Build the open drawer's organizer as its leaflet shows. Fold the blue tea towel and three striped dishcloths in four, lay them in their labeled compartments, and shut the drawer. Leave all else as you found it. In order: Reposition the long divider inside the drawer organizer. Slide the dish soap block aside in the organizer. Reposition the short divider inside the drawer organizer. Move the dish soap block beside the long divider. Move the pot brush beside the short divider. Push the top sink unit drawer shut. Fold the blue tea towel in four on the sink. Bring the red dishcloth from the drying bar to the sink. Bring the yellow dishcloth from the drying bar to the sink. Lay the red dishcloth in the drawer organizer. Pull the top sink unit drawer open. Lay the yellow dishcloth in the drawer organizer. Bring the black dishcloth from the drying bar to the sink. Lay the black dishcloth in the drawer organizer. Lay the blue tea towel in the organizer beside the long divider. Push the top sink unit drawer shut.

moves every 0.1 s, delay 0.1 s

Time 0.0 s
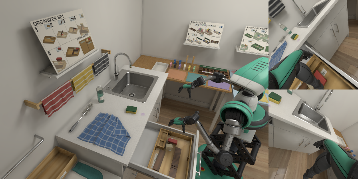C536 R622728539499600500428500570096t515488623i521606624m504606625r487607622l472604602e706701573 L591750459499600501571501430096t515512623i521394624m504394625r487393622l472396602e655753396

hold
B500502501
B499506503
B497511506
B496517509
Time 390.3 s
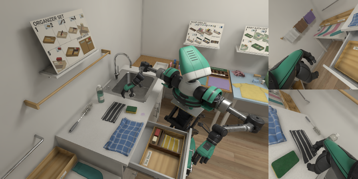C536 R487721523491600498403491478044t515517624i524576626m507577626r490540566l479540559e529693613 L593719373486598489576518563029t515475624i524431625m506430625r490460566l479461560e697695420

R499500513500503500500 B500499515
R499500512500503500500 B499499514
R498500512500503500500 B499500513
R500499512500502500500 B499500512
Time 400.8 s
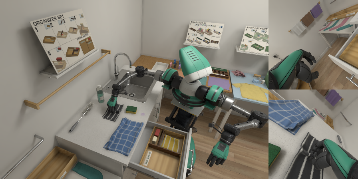C536 R456751507500600499462499408005t516540622i523560624m506559624r490541557l479541552e516698595 L613719371488598487568518571029t515475624i524431625m506430625r490460566l479461560e710695430

Rr500501499
Rr500501499
Rm500495498
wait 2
R500503502
R500501502
R500498501
R500493500
R500488500
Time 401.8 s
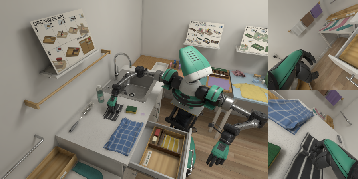C536 R456751507500600500462500408003t516541622i523559623m506558623r490543556l478542551e516698595 L612719371488598487568518571029t515475624i524431625m506430625r490460566l479461560e710695430

R501485500i500496500
R501482500t500507498
R501480500500499500500m500495499
R501479500t500507498i499496499
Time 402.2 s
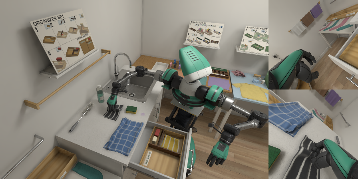C536 R456745507500600500461500408001t517543621i523558624m506559623r490543556l478542551e517697595 L612719371488598487568518571029t515475624i524431625m506430625r490460566l479461560e710695430

R501476499t500508497m500493498
R501474499i499495498
R501474500
R501474500t500509497
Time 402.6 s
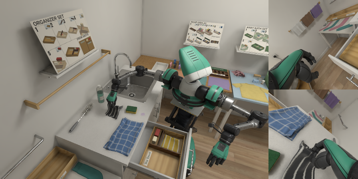C536 R457736507500600500462500407000t517543622i523558624m506558625r490543556l478542551e516696595 L612719371488598487568518571029t515475624i524431625m506430625r490460566l479461560e710695430

R502475499
R503475498
R505476497m500493497
R509476495
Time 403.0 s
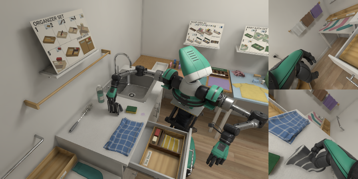C536 R457725507500600500462500407000t517544622i523558624m506558625r490543556l478542551e516695593 L612719371488598487568518571029t515475624i524431625m506430625r490460566l479461560e710695430

R512478492
R515479489
R518481487
R517483487501500499500
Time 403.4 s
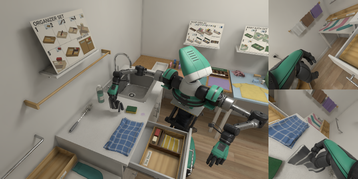C536 R462716503500600500462500408000t517544622i523558624m507558625r490543556l478542551e515694591 L612719371488598487568518571029t515475624i524431625m506430625r490460566l479461560e710695430

R515485489
R511489492
R507494496
R503497498
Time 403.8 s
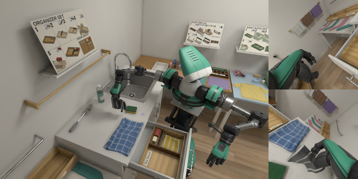C536 R468710499501600501462501408000t517544622i523558624m507558625r490543556l478542551e513692589 L612719371488598487568518571029t515475624i524431625m506430625r490460566l479461560e710695430

hold
hold
hold
hold
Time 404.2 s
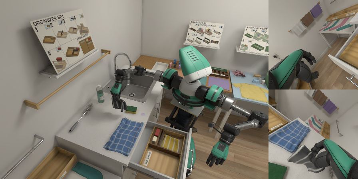C536 R469709498501600501462501408000t517544622i523558624m507558625r490543556l478542551e513692588 L612719371488598487568518571029t515475624i524431625m506430625r490460566l479461560e710695430

hold
hold
hold
hold
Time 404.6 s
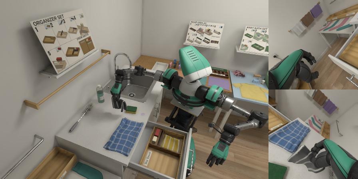C536 R469709498501600501462501408000t517544622i523558624m507558625r490543556l478542551e513692588 L612719371488598487568518571029t515475624i524431625m506430625r490460566l479461560e710695430

hold
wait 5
R504500497499500501500
R509500492e500496501
R516500485498500501500
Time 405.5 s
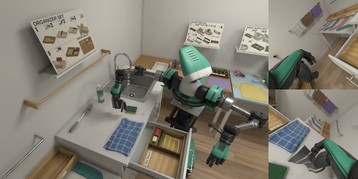C536 R469709497500600500462500408000t517544622i523558624m507558625r490543556l478542551e513692588 L612719371488598487568518571029t515475624i524431625m506430625r490460566l479461560e710695430

R522500478497500501500
R528502473497500501500
R532501469496500502500
R534501467496500502500
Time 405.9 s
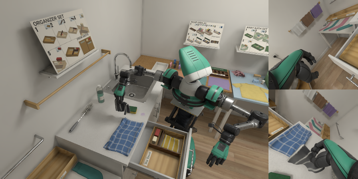C536 R479710487498600496462496408000t517544622i523558624m507558625r490543556l478542551e512692586 L612719371488598487568518571029t515475624i524431625m506430625r490460566l479461560e710695430

R535501467496500501500
R534501467496500501500
R534501467496500502500
R534502467496500502500e496496479
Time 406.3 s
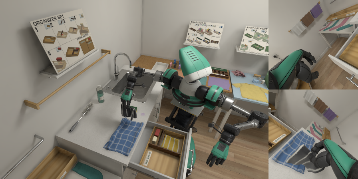C536 R493710472496599490462489408000t517544622i523558624m507558625r490543556l478542551e510692578 L612719371488598487568518571029t515475624i524431625m506430625r490460566l479461560e710695430

R534502467496500502500
R534501467495500502500
R534503467496500502500
R533502467496500502500
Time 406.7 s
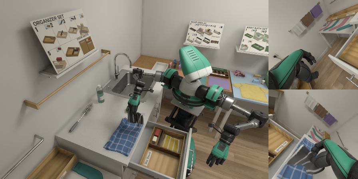C536 R506711459494599485463483409000t517544622i523558624m507558625r490543556l478542551e509691570 L613719371488598487568518571029t515475624i524431625m506430625r490460566l479461560e710694430

R534502467496500502500e500496467
R534502468495501502500
R533503468495500502500
R532508468495500502500
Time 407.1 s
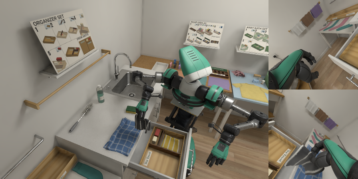C536 R519712445491597479463477410000t517544622i523558624m507558625r490543556l478542551e508690557 L612719371488598487568518571029t515475624i524431625m506430625r490460566l479461560e710695430

R531513469494500503500
R531517470493500503500
R530520471493500503500e508509471
R529523471492500503500e510510470
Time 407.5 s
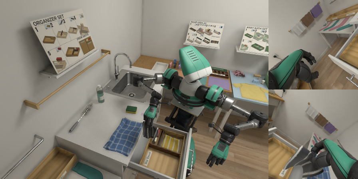C536 R532716431488595471464469412000t517544622i523558624m507558625r490543556l478542551e510693543 L613719371488598487568518571029t515475624i524431625m506430625r490460566l479461560e710695430

R529523471492500503500e512513470
R530524471492500503500e514516469
R529523471492500503500
R527524474493500503500
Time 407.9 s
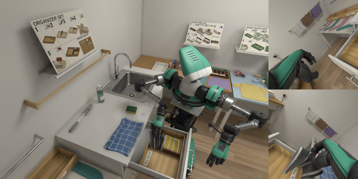C536 R544726418484591462465459416000t517544622i523558624m507558625r490543556l478542551e515698530 L612719371488598487568518571029t515475624i524431625m506430625r490460566l479461560e710695430

R525523477494500503500
R521524482495500503500
R518523486496500502500e514513484
R514524490497500501500e511512489
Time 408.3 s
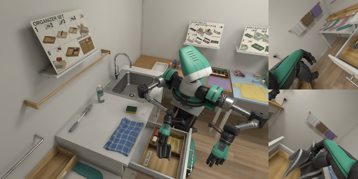C536 R555736407481587454467451420000t517544622i523558624m507558625r490543556l478542551e521705519 L613719371488598487568518571029t515475624i524431625m506430625r490460566l479461560e710695430

R512524493497500501500e510513492
R510523496
R509521498
R509519501499500500500
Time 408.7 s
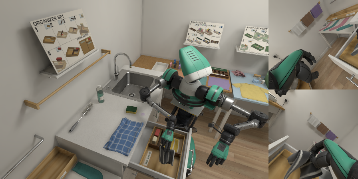C536 R560746404479585452468447421000t517544622i523558624m507558625r490543556l478542551e526710515 L612719371488598487568518571029t515475624i524431625m506430625r490460566l479461560e710695430

R508516505
R507513509
R505511511
R504511513
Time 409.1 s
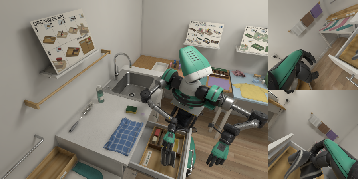C536 R563753405479585451468447422000t517544622i523558624m507558625r490543556l478542551e527715515 L613719371488598487568518571029t515475624i524431625m506430625r490460566l479461560e710695430

R504511513e497503505
R504510513
R505510512
R505509512
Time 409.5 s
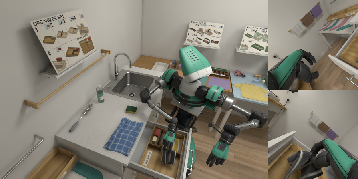C536 R565757410480584451468447422000t517544622i523558624m507558625r490543556l478542551e526717517 L612719371488598487568518571029t515475624i524431625m506430625r490460566l479461560e710695430

R504508510
R502505507
R502504504
R501502502
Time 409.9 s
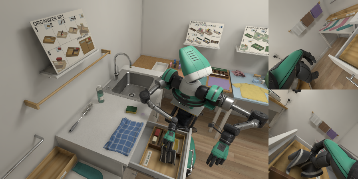C536 R567760414480585451467447422000t517544622i523558624m507558625r490543556l478542551e526719519 L612719371488598487568518571029t515475624i524431625m506430625r490460566l479461560e710695430

hold
hold
hold
R501500502
R501500504
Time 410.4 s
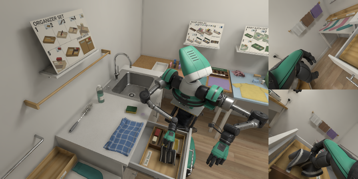C536 R567761415480585451467447422000t517544622i523558624m507558625r490543556l478542551e526720519 L612719371488598487568518571029t515475624i524431625m506430625r490460566l479461560e710695430

R503502508501500500500
R504503510
R505504513501500500500
R505504514502500500500e496499504
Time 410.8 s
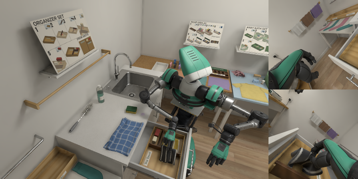C536 R569762418480585452467447421000t517544622i523558624m507558625r490543556l478542551e525721520 L612719371488598487568518571029t515475624i524431625m506430625r490460566l479461560e710695430

R505504515e496499503
R505504515502500499500
R506505515502500499500
R506505514502500499500
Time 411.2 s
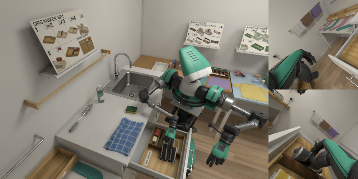C536 R571764425481586454467450420000t517544622i523558624m507558625r490543556l478542551e524721522 L612719371488598487568518571029t515475624i524431625m506430625r490460566l479461560e710695430

R506506515502500499500
R505507515502500499500
R506507514503500500500
R505507514503500500500e499501502
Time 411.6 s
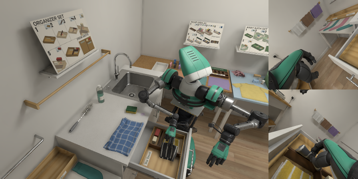C536 R574767431482588456467452419000t517544622i523558624m507558625r490543556l478542551e523723524 L613719371488598487568518571029t515475624i524431625m506430625r490460566l479461560e710695430

R505507514503500499500e499500503
R505507514e499502504
R506506514502500499500
R505507514503500499500
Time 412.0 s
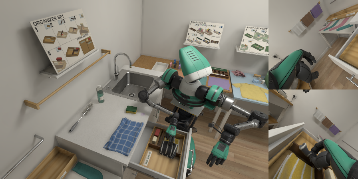C536 R576770437483589459466455417000t517544622i523558624m507558625r490543556l478542551e523724525 L613719371488598487568518571029t515475624i524431625m506430625r490460566l479461560e710695430

R505506513505500498500
R505505513506500498500
R505503512507500498500
R505503512507500497500
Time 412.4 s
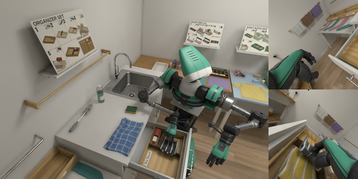C536 R579772443486593466465463414000t517544622i523558624m507558625r490543556l478542551e523725527 L612719371488598487568518571029t515475624i524431625m506430625r490460566l479461560e710695430

R504503511508500497500
R504503511508500497500e499497499
R504502511508500497500
R504503510508500497500
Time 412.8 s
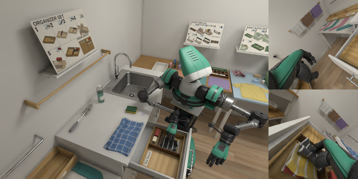C536 R581774447490596475464473411000t517544622i523558624m507558625r490543556l478542551e522725527 L612719371488598487568518571029t515475624i524431625m506430625r490460566l479461560e710695430

R503503510507500497500
R504503509507500497500
R504503509507500498500
R504504509507500498500
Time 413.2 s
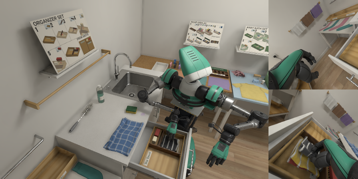C536 R583775452494599487463486408000t517544622i523558624m507558625r490543556l478542551e522725528 L612719371488598487568518571029t515475624i524431625m506430625r490460566l479461560e710695430

R503504508506500498500
R502503506505501498500
R502502505504501498500
R501501503
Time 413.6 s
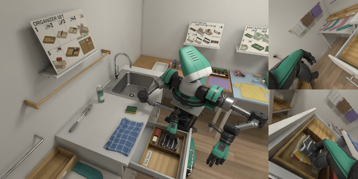C536 R584777455497600494462493408000t517544622i523558624m507558625r490543556l478542551e522726528 L612719371488598487568518571029t515475624i524431625m506430625r490460566l479461560e710695430

R500501502
R500500501501499500500
hold
R500499500500500500500
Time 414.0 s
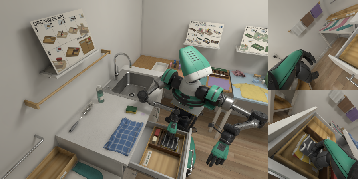C536 R584777455498600495463495407000t517544622i523558624m507558625r490543556l478542551e522726528 L613719371488598487568518571029t515475624i524431625m506430625r490460566l479461560e710695430

R500500500
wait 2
R501501501
R501502503
R502503504
R501503504
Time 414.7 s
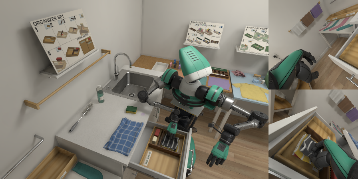C536 R584778456498600495462495408000t517544622i523558624m507558625r490543556l478542551e523726528 L613719371488598487568518571029t515475624i524431625m506430625r490460566l479461560e710695430

Rt499504499i499497500m499495498r500499502l500499501
Rt499495501i500501500m500500499r500498506l500499503
R500500500t498486502i500507501m500506500l501497506
Rt498485502m500508501l501498507
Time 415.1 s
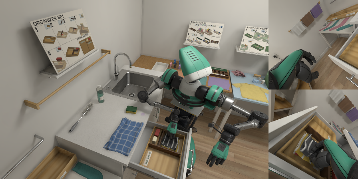C536 R585778457498600495462495408002t517542623i523558625m506558625r490541558l478541552e523727529 L612719371488598487568518571029t515475624i524431625m506430625r490460566l479461560e710695430

Rr500500502
Rt500496500m500502500r500500502
Rr500500502
Rr500500502
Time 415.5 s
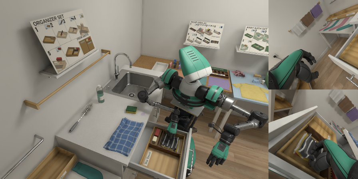C536 R585779457498600495462495408023t515528624i523565625m506566625r490541563l479539559e523727529 L612719371488598487568518571029t515475624i524431625m506430625r490460566l479461560e710695430

R501497502r500500502e499496498
R502494504r500500502
R502490505
R502488505i500501500m500501500
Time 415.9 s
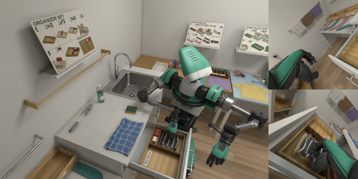C536 R585777458498600495462495408022t515528624i523565625m506565625r490540566l479539559e522726528 L612719371488598487568518571029t515475624i524431625m506430625r490460566l479461560e710695430

R502483504
R501478502t500497500i500503500m500503500
R500471498
R499469496e498486493
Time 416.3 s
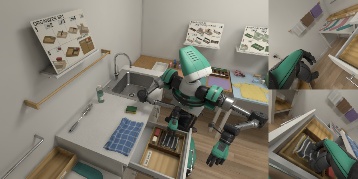C536 R585767459498600495462495408027t515526624i523568625m506568625r490540566l479539559e521723527 L612719371488598487568518571029t515475624i524431625m506430625r490460566l479461560e710695430

R500479497
R499492499
hold
hold
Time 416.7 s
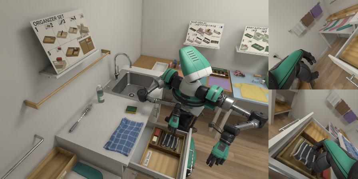C536 R585762458498600495462495408028t515525624i523568625m506568625r490540566l479539559e521720526 L613719371488598487568518571029t515475624i524431625m506430625r490460566l479461560e710695430

R499495499t500498500i500502500m500502500 L496499503500498501500t500502500i500498500m500499500
R497489498499500499500t500497500i500503500m500503500 L491499507501496501500t500503500m500498500
R494481497498500498500i500503500m500503500 L483500512501494502500t500503500i500497500m500497500
R491475496497500498500t500497500i500503500m500503500 L476500517502491503500
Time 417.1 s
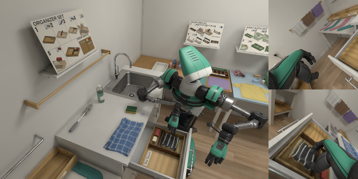C536 R584759457498600494462494408033t515523624i523571625m506571625r490540566l479539559e521719526 L610719373487598488565518574033t514477624i524429625m506429625r490460566l479461560e709695429

R486470494497500497500 L470500522503488504500t501503500i500497500m500497500
R481468493497499497500t500497501i500502500m500502500e488484513 L466499525503487504500
R475470492498499496500m500502500e486484519 L463499526502487504500t500503500i500498500m500498500
R471474491498498496500t500498500i500502500m500502500e487487523 L463500526502488504500i500498500
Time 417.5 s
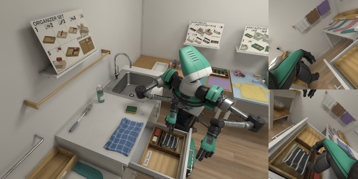C536 R578747455502599490463491408039t515520624i523573625m506573625r490540566l479539559e517715530 L598719382484598489550518585039t515480624i524426625m506426625r490460566l479461560e702698424

R466477490499498496500 L463501525503492504500m500499500
R464479491499498496500t501498500i500502500m500502500 L462502524503495503500t500502500m500499500
R464480491499498496500i500502500 L461502522503498502500i500499500m500499500
R463480491498497496500t500498500m500502500 L461502521502501501500i500499500m500498500e462503489
